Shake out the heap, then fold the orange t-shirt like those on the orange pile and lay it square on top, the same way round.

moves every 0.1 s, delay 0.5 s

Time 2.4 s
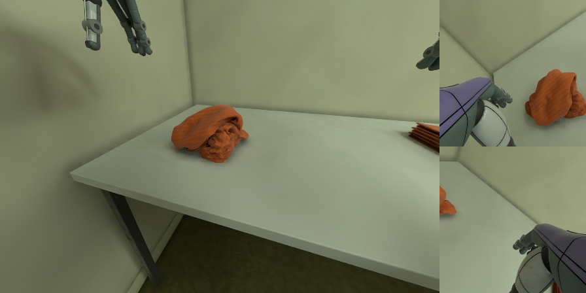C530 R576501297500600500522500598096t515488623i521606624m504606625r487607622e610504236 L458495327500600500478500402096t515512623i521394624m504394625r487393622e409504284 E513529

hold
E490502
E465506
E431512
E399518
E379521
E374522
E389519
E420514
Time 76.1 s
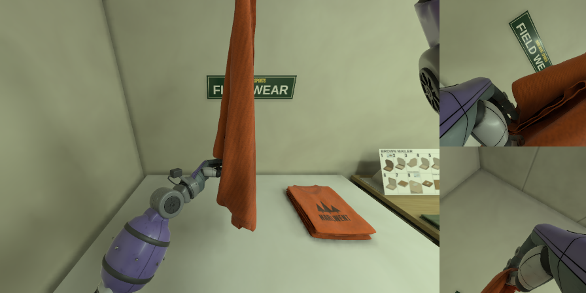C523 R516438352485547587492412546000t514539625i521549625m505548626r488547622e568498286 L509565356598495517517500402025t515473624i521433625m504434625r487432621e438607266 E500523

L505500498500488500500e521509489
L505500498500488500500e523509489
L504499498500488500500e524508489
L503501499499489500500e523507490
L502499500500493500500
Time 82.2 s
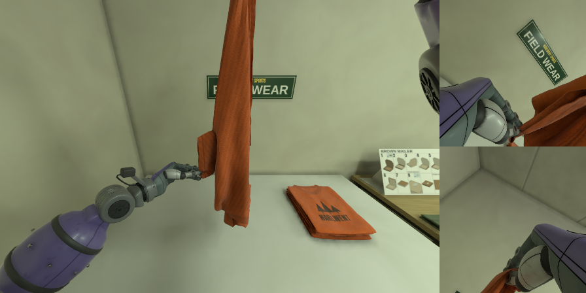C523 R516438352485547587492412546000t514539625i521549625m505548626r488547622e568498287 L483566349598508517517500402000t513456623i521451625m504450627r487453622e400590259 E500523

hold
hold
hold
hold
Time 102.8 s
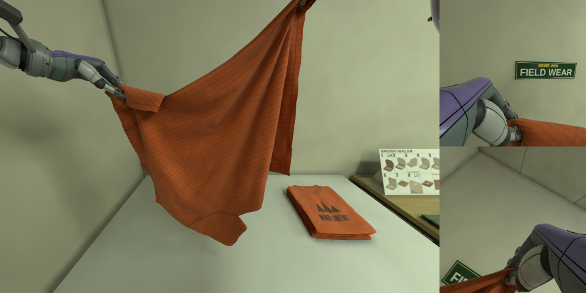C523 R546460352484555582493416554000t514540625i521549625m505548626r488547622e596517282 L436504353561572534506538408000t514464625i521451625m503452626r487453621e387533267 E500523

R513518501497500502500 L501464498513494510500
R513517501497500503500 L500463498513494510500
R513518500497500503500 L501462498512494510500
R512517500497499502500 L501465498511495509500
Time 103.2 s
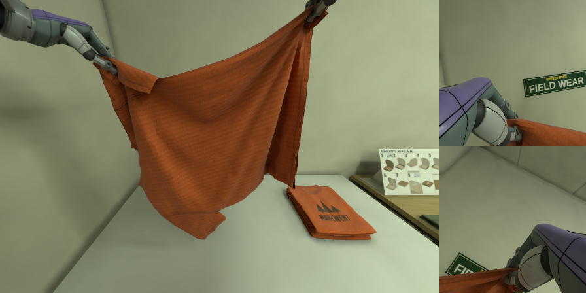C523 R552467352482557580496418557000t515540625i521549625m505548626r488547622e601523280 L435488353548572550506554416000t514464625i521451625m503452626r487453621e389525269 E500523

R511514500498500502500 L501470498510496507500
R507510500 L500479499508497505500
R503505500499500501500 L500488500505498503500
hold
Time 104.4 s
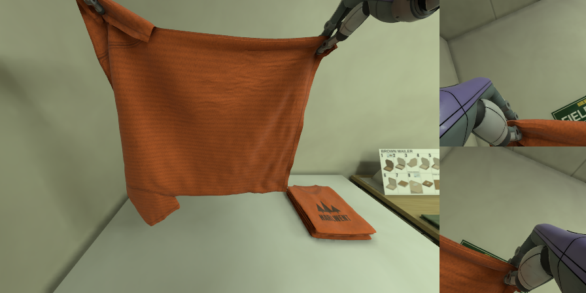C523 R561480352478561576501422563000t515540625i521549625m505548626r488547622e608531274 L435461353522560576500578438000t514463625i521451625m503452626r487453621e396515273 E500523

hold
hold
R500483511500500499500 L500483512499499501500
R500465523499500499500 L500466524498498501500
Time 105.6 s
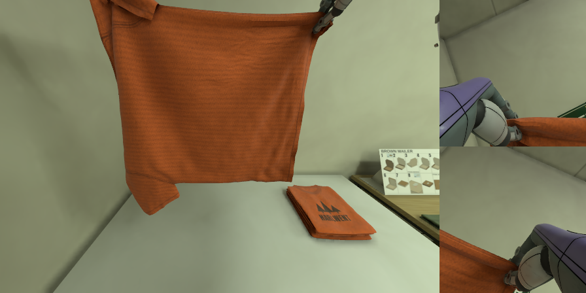C523 R561464364479563575499424565000t515540624i521549625m505548626r488547622e594515283 L435444364519564574500576435000t514463625i521451625m503452626r487453621e417496278 E500523

R500535474 L500535474
R501535475499500500500 L501535474498499500500
R500534475499500500500e521523482 L501535474498499500500
R500531477498500499500e518519483 L500533476498498501500
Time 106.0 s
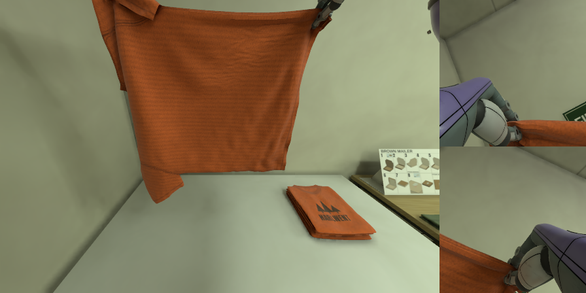C523 R561468362481565574499425566000t515540624i521549625m505548626r488547622e599520281 L435449363513565575503575434000t514463625i521451625m503452626r487453621e409502276 E500523

R499522481497500499500 L500525481497497501500
R500508491497500499500 L501510491497496501500
R501483510 L501484510498497501500
R500463527498500500500 L501465526498498501500e529468515
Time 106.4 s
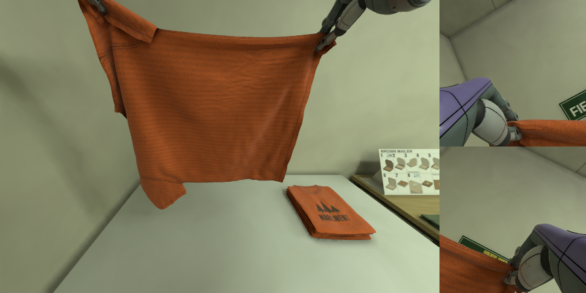C523 R561482352481565574500425566000t515540624i521549625m505548626r488547622e609531273 L435463352511566575504575434000t514463625i521451625m503452626r487453621e396513272 E500523

R499455534498501499500 L501456534498498501500
R499453534499501499500 L500453534499497501500
R500455531499501499500 L501456531499497501500
R501467523499501499500 L501468523499496502500
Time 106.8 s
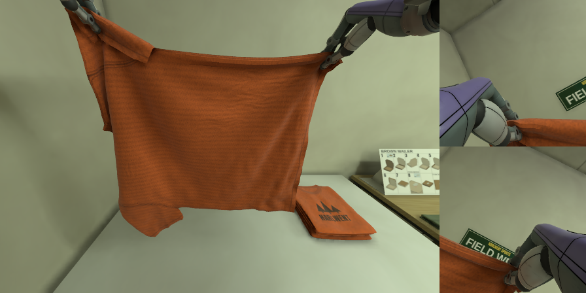C523 R561488345482567572499427568000t515540624i521549625m505548626r488547622e610531272 L435470346506568574506573432000t514463625i521451625m503452626r487453621e395514271 E500523

R501484512499501499500 L501486513499495502500
R501510495 L500511495500495502500
R499529479500501500500 L500530479500496501500
R499538472499501500500 L498540471
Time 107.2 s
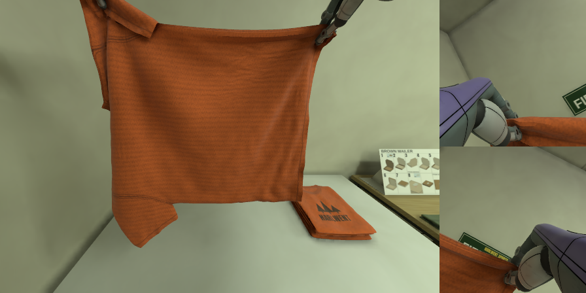C523 R561470359483569570499429570000t515540624i521549625m505548626r488547622e596516281 L435453359503570571507571430000t514463625i521451625m503452626r487453621e413498277 E500523

R500539469 L499540469499499500500e461528488
R501540470 L500541469498499500500e466524485
R501540471498500500500 L501541471498498500500
R500535474497500499500e519520482 L501536474498497501500
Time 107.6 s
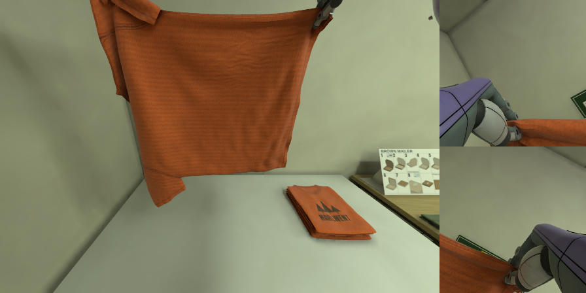C523 R561468361484571569499430572000t515540624i521550625m505548626r488547622e597517281 L435451362497571570510570429000t514463625i521451625m503452626r487453621e413498277 E500523

R500524477497501499500e512512487 L500526478497496501500
R500512482497501499500 L500515481496495501500
R501504486497501499500 L501507485495494501500
R500501489496500499500 L501503489496494501500
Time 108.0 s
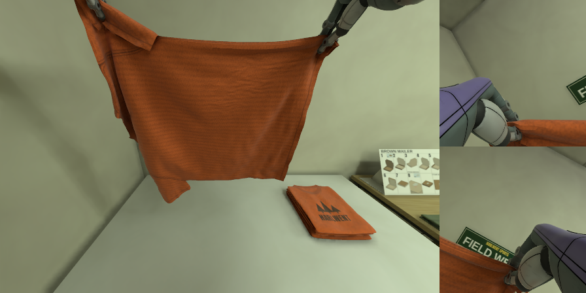C523 R561484349485571569499430572000t515540624i521550625m505548626r488547622e609529273 L435468350495572569511569429000t514463625i521451625m503452626r487453621e398510272 E500523

R500500492496501499500 L501502493496494502500
R499499495 L500501495497495501500
R499499498
hold
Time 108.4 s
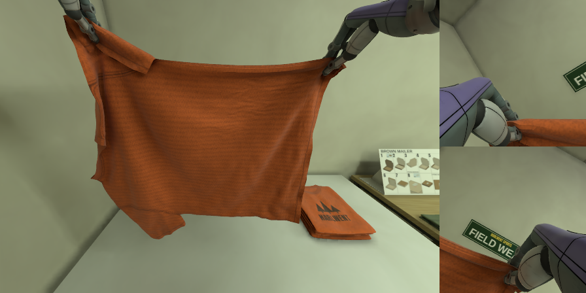C523 R561493340487573567499433574000t515540624i521550625m505548626r488547622e612532269 L435477341490574567515567428000t514463625i521451625m503452626r487453621e395512269 E500523

hold
B499500500
B493500500
B480500500
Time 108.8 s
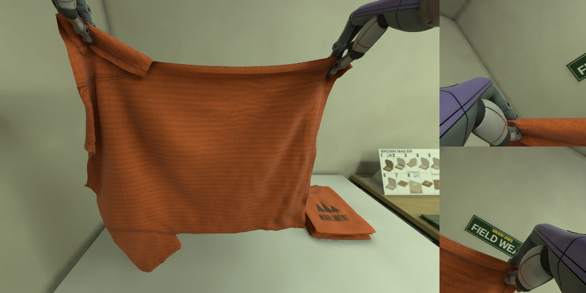C523 R561493337488576564499436577000t515540624i521550625m505548626r488547622e612530269 L435478338484577562520564426000t514463625i521451625m503452626r487453621e397509270 E500523

B465500499
B452500499
B443500499
B438500499
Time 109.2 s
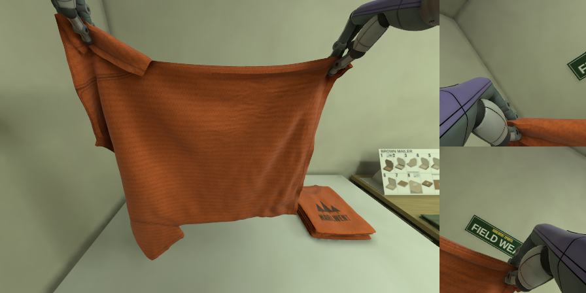C523 R561493337488576564499436577000t515540624i521550625m505548626r488547622e612530268 L435478338484577562520564426000t513463625i521451625m503452626r487453621e397509269 E500523

B441500499
B448500499
B457500499
B471500499
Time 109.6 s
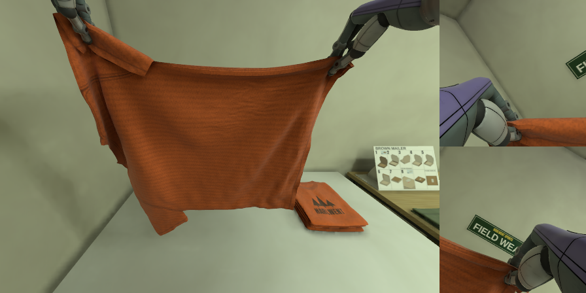C523 R561493337488576564499436577000t515540624i521550625m505548626r488547622e612530269 L435478338484577562520564426000t513463625i521451625m503452626r487453621e397509269 E500523

B486500500
hold
hold
hold
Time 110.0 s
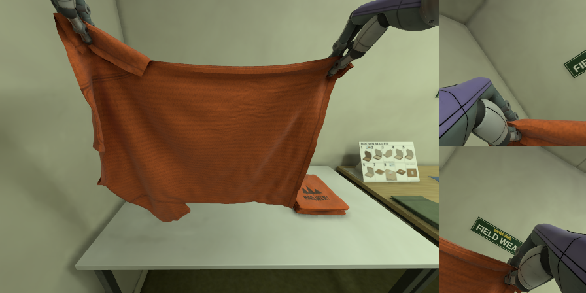C523 R561493337488576564499436576000t515540624i521550625m505548626r488547622e612530268 L435478338484577562520564426000t513463625i521451625m503452626r487453621e397509269 E500523

hold
hold
hold
hold
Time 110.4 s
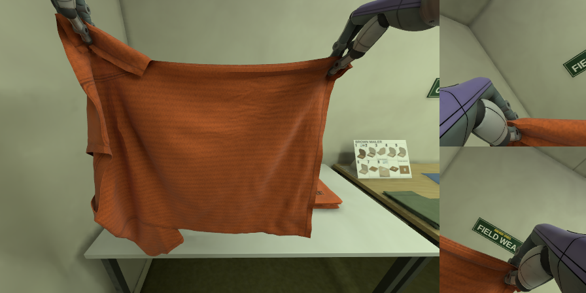C523 R561493337488576564499436577000t515540624i521550625m505548626r488547622e612530270 L435478338484577562520564426000t513463625i521451625m503452626r487453621e397509270 E500523

hold
hold
hold
R500500500 L500500500
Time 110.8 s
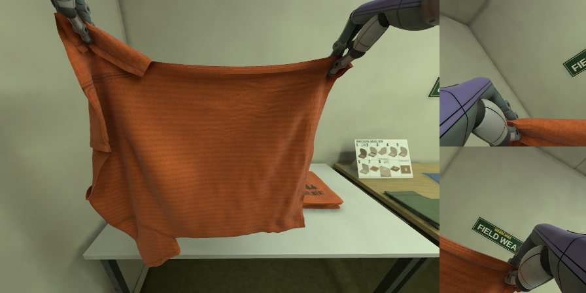C523 R561493337488576564499436576000t515540624i521550625m505548626r488547622e612530270 L435478338484577562520564426000t513463625i521451625m503452626r487453621e397509270 E500523

R500505502499500500500 L500505503e501506506
R500511505e501508505 L500511505499500500500e502513514
R500517505498500500500e502514509 L500518506498500500500e503521520
R500520504e502519511 L500520504e503525523
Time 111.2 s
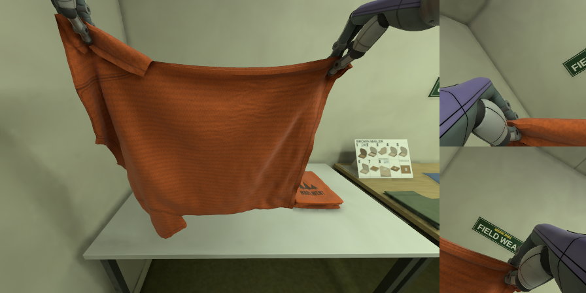C523 R561493337488576564499436577000t515540624i521550625m505548626r488547622e612530269 L435478338484577562520564426000t513463625i521451625m503452626r487453621e397509270 E500523

R500522501e503522510 L500522501e503528522
R500525500e505524508 L500525500500500500500e502529520
R501525499500500500500e504526509 L500525499e503530519
R500524498e501526511 L500523498e504529519
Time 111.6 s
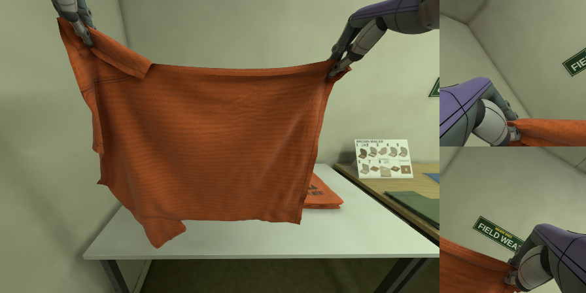C523 R561495337488577563499437577000t515540624i521550625m505548626r488547622e612532269 L435480337484578561520563425000t513463625i521451625m503452626r487453621e397513273 E500523

R500518498e500522510 L500518498e505523515
R500518498e500520508 L500518499e504521512
R500518499e500520508 L500518499e504521511
R500518499e500521507 L500518498e503520508
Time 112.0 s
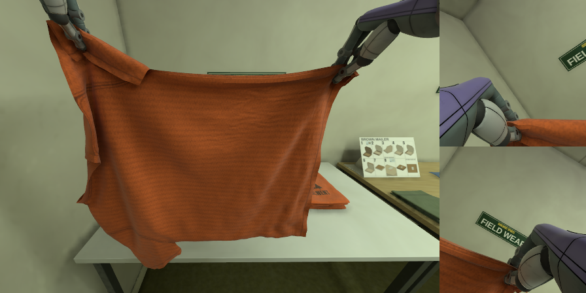C523 R561497330488578562499437578000t515540624i521550625m505548626r488547622e614534265 L435482331484578560520562424000t513463625i521451625m503452626r487453621e398517273 E500523

R500520499e500522507 L500520498e500520505
R500519498e500521506 L500519498e498518502
R500518498e500520504 L500518498e497516500
R500516499e500518504 L500516499e498515500
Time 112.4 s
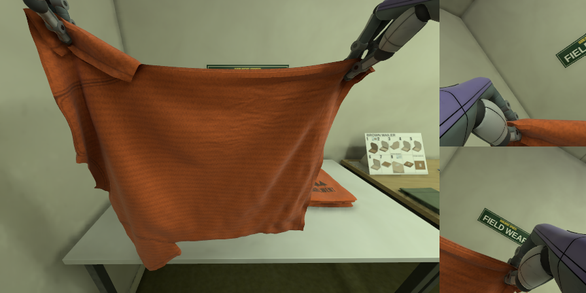C523 R561495323488577562499437578000t515540624i521550625m505548626r488547622e614532263 L435481324484578560520562424000t513463625i521451625m503452626r487453621e399517273 E500523

R500517499501500500500e500519504 L500517499e498516500
R500518499e500519503 L500517499501500500500e498517500
R500518499e500519503 L500518499e498517500
R500517499e500517503 L500518499e498517500
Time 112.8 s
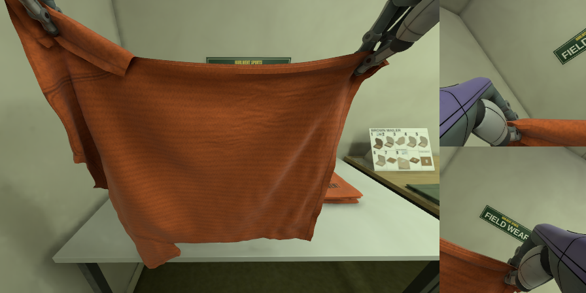C523 R561494319488577562499437578000t515540624i521550625m505548626r488547622e614531261 L435479320484578560520562424000t513463625i521451625m503452626r487453621e399514270 E500523

R500518500e500518503 L500518499e498516499
R500519500e501519502 L500518499e498517499
R500520499e501520502 L500520499e498518500
R500519499e501519502 L500518499e498517500
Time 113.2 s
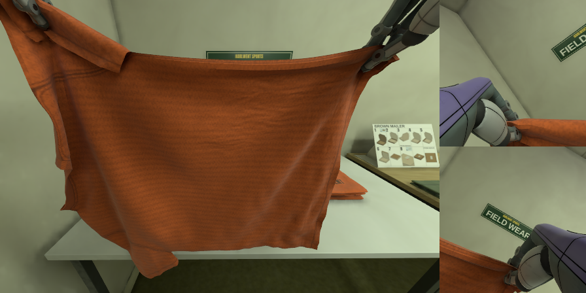C523 R561492316488577563499437577000t515540624i521550625m505548626r488547622e614530260 L435477317484578561520563425000t513463625i521451625m503452626r487453621e398513268 E500523

R500517500e501517501 L500517500e498516500
R501517500e501517501 L500517500e499516500
R500520499e501520501 L500520499e498518500
R500520499e501520502 L500520499e498519500
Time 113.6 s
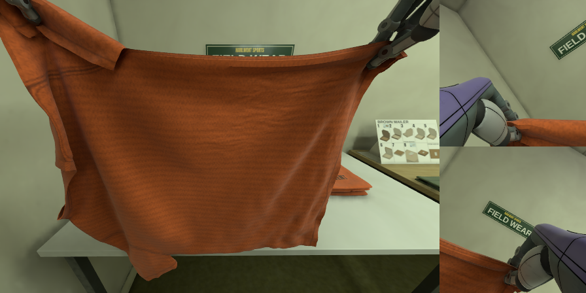C523 R561492314488577563499437577000t515540624i521550625m505548626r488547622e614530259 L435477314484577561520563425000t513463625i521451625m503452626r487453621e397512266 E500523

R500519499e500520503 L500520499e498519500
R500517499e499518504 L500517499e499517500
R500513499501500500500e499515504 L500512499501500500500e500513500
R500507499e500509502 L500507499e500508500
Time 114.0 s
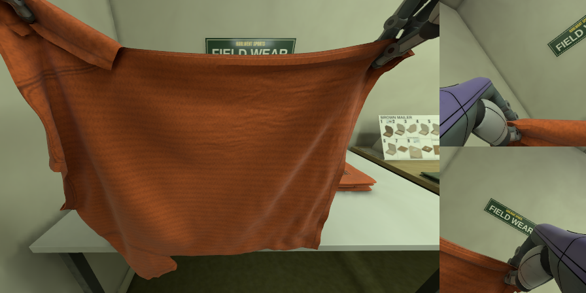C523 R561491312488577563499436577000t515540624i521550625m505548626r488547622e615530258 L435476313484577561520563425000t513463625i521451625m503452626r487453621e396511264 E500523

hold
L500501499
hold
hold
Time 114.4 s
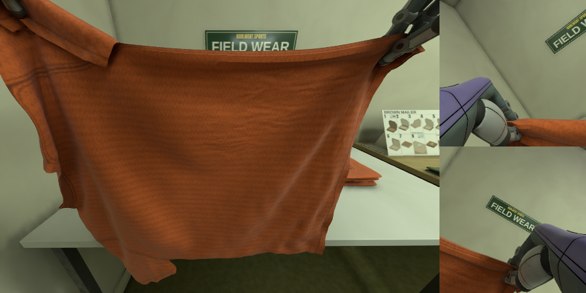C523 R561491310488577563499437577000t515540624i521550625m505548626r488547622e615528257 L435476310484577561520563425000t513463625i521451625m503452626r487453621e396509262 E500523

hold
hold
R500509503499500500500 L500508503499500500500
R500518506498500499500 L499517507498500500500
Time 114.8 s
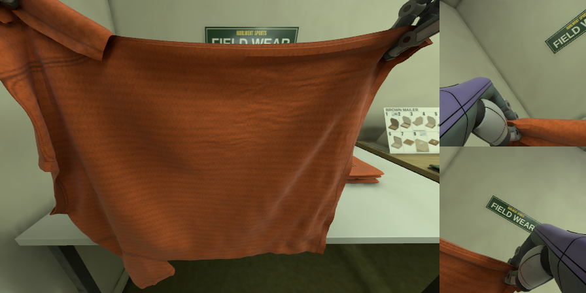C523 R561489309488576564499436577000t515540624i521550625m505548626r488547622e615527257 L435475309484577562520564426000t513463625i521451625m503452626r487453621e396508262 E500523

R500530511496501499500 L499529513497501499500
R500536513495501499500 L500535515496501499500
R500540515495500499500 L500539516495501499500e487517492
R500541515495500499500 L500540516495501499500e487515489
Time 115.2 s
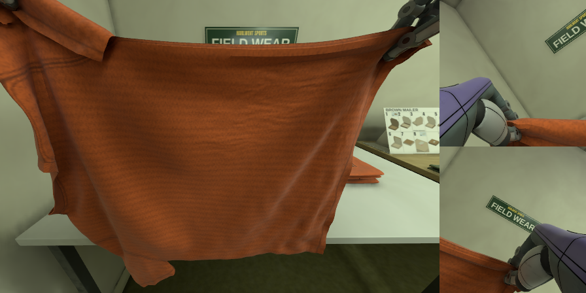C523 R561490309488576564499436577000t515540624i521550625m505548626r488547622e615527257 L435475309484577562520564426000t513463625i521451625m503452626r487453621e396508262 E500523

R500541515495500499500i496474486 L499540516495501499500e489517492
R499541515495500499500 L499540517495501499500
R500542515495500499500 L500540517495501498500
R500541515495501499500 L500539516496501498500
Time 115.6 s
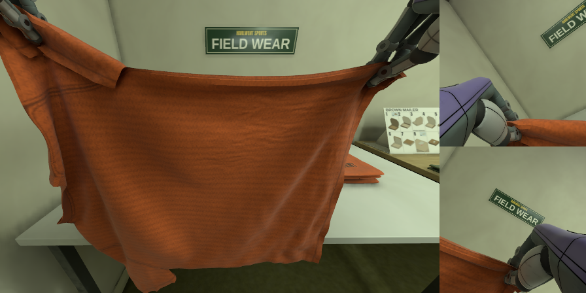C523 R561503313490580560499440580000t515540624i521550626m505548626r488547622e618534253 L435487314485580558519560422000t513463625i521451625m503452626r487453621e392516261 E500523

R500541515495501499500 L500540516496501499500
R500538514495500499500 L499538516496501499500
R500532511496500499500 L500531513496501499500
R500524509497500499500 L500523510497501499500
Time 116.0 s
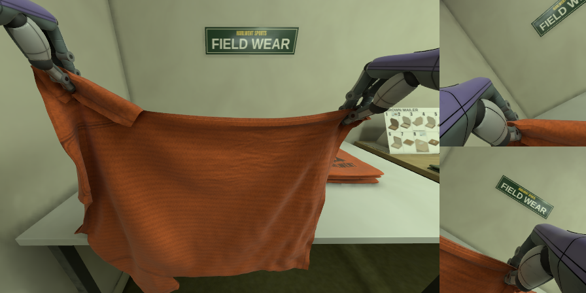C523 R561518319491583555498445584000t515540624i522550626m505549626r488547622e620539249 L435502320487584553519555419000t513463625i521451625m503452626r487453621e388522259 E500523

R500512504 L499511505
R500504501
L500500499
hold
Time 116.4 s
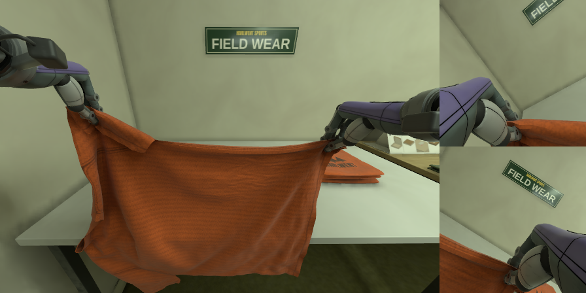C523 R561537325492587548498452588000t515541624i522550626m505549626r488547622e621545246 L435521328489587548519549415000t513463625i521451625m503452626r487453621e386531258 E500523

L500500500
B504500500
R500500500 B514500500
B527500500
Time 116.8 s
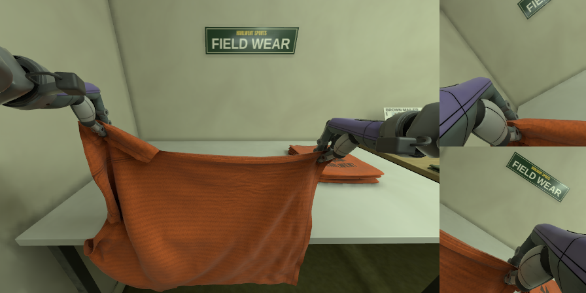C523 R561541327493588546497453588000t515541624i522550626m505549626r488547622e621546246 L435525329490588546519547414000t513463625i521451625m503452626r487453621e385533257 E500523

B540500499
B550500499
B558500499
B564500500
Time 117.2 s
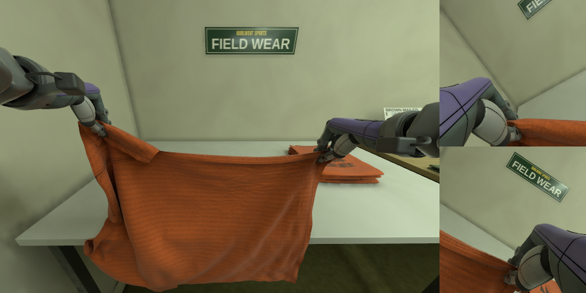C523 R561541327493588547497453588000t515541624i522550626m505549626r488547622e621546248 L435525329490588546519547414000t513463625i521451625m503452626r487453621e385533259 E500523

B567500499
B566500499
B564500499
B559500500
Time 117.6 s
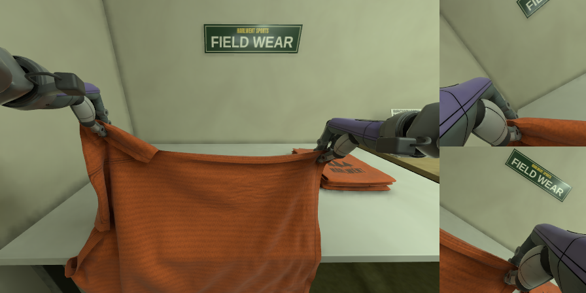C523 R561541327493588546498453588000t515541624i522550626m505549626r488547622e621546250 L435525329490588546519547414000t513463625i521451625m503452626r487453621e385533261 E500523

B550500499
B541500499
B529500500
B516500500
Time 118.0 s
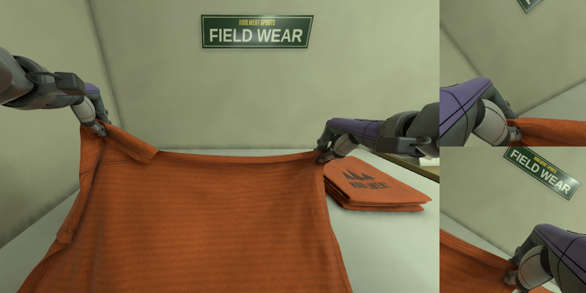C523 R561541327493588546498453588000t515541624i522550626m505549626r488547622e621546250 L435525329490588546519547414000t513463625i521451625m503452626r487453621e385533261 E500523

hold
hold
hold
hold
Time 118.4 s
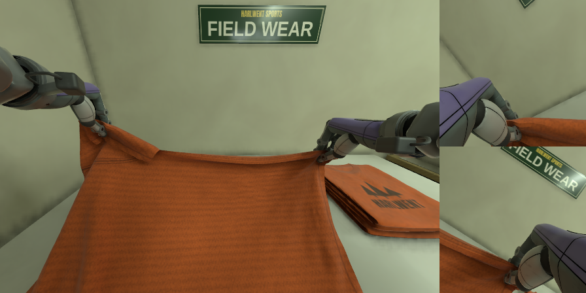C523 R561541327493588546497454589000t515541624i522550626m505549626r488547622e621546247 L435525329490588546519547414000t513463625i521451625m503452626r487453621e385533258 E500523

hold
hold
hold
hold
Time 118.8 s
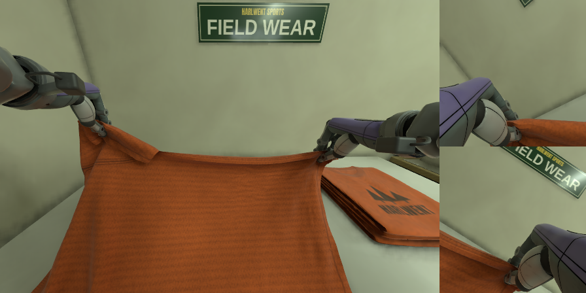C523 R561541327493588546497453588000t515541624i522550626m505549626r488547622e621546246 L435525329490588546519547414000t513463625i521451625m503452626r487453621e385533258 E500523

E500513
E500539
E500570
E500589
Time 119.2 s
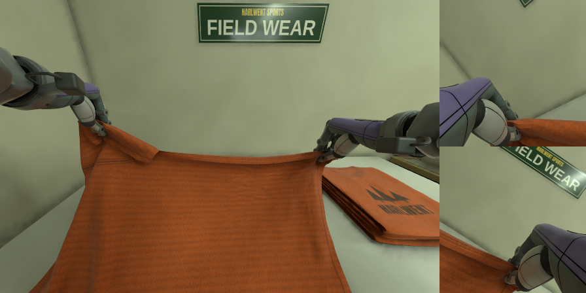C523 R561541327493588546498453588000t515541624i522550626m505549626r488547622e621546246 L435525329490588546519547414000t513463625i521451625m503452626r487453621e385533257 E500523

E500588
E500566
hold
hold
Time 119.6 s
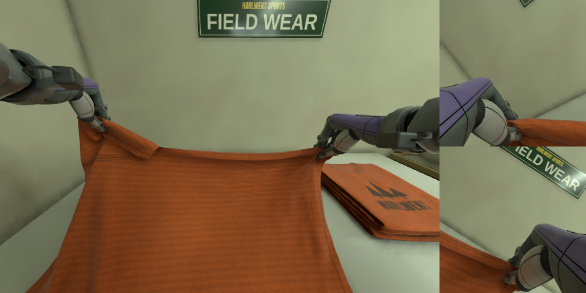C528 R561539327493588546497453588000t515541624i522550626m505549626r488547622e621544246 L435523329490588546519547414000t513463625i521451625m503452626r487453621e385531257 E500527

hold
hold
hold
hold
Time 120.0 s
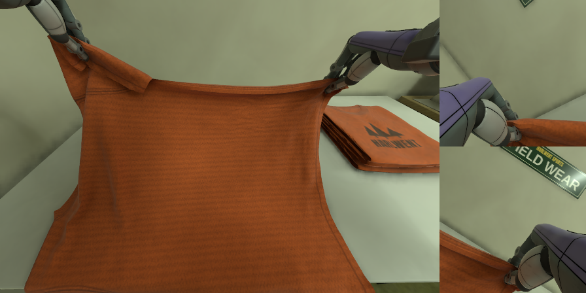C547 R561531330493588546497453588000t515541624i522550626m505549626r488547622e621536249 L434515332490588546519547414000t513463625i521451625m503452626r487453621e385523260 E500547

R500503505 L500504506
R500506511499500500500 L500508513500501500500
R499509518 L499513523
R499511522498500499500 L499516528500502500500
R500512525 L499518531
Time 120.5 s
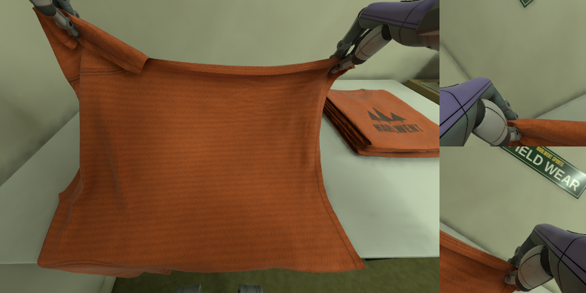C549 R561530330493588546497453588000t515541624i522550626m505549626r488547622e621536249 L434514332490588546519547414000t513463625i521451625m503452626r487453621e385522260 E500549

R499512526498501499500 L499519531500502500500
R499512525 L499519530
R499512525499500500500 L498518530501502500500
R500513524499500500500 L499518530e506506508
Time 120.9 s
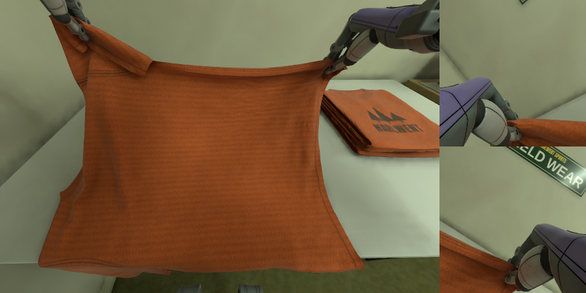C549 R560534336493589545497455589000t515541624i522550626m505549626r488547622e619538254 L434519340491588546518547413000t513463625i521451625m503452626r487453621e386525262 E500549

R500513524498500499500 L499519530500502500500
R500514525 L500519530
R499515525499501499500 L499520529501501500500
R499517525498501499500 L500521528501502500500
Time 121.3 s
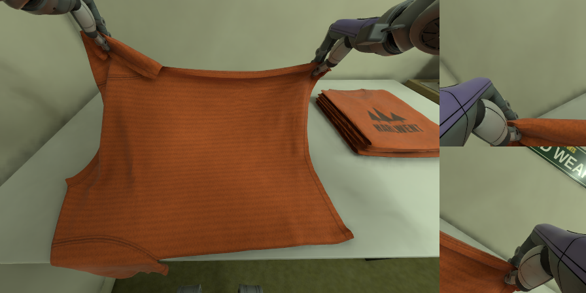C549 R560539347494590543497457590000t515541624i522550626m505549626r488547622e614542260 L434527353492588546515547413000t513463625i521451625m503452626r487453621e389529266 E500549

R500518525498501499500 L499521528
R500519525498501499500 L499522527500501500500
R500521525498501499500 L500523527500501500500
R499521526498501499500 L500523527501501500500e511508510
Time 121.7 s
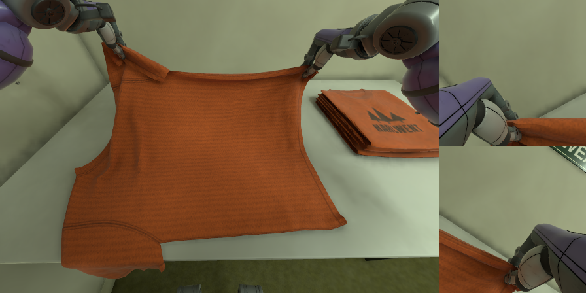C549 R560544356495591541497459591000t515541624i522550626m505549626r488547622e611544265 L434534364493589546514546413000t513463625i521451625m503452626r487453621e391531269 E500549

R499521526498501499500 L500523527501501500500e512506511
R499520525498501499500 L499523527500501500500
R500520525498501499500 L499523527500502500500
R500521525497501499500 L500523527
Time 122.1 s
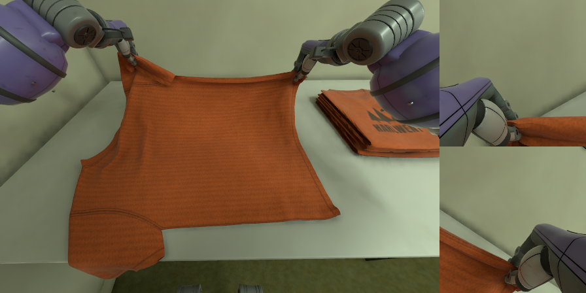C549 R560553368497593537498463593000t515541624i522550626m505549626r488547622e604547272 L433544377494589546512546412000t513463625i521451625m503452626r487453621e397536275 E500549

R500520524 L500523526501501500500
R500520522498500499500 L500524526501501500500
R500521521497501499500 L499524525
R499521520497501500500 L499525524500501500500
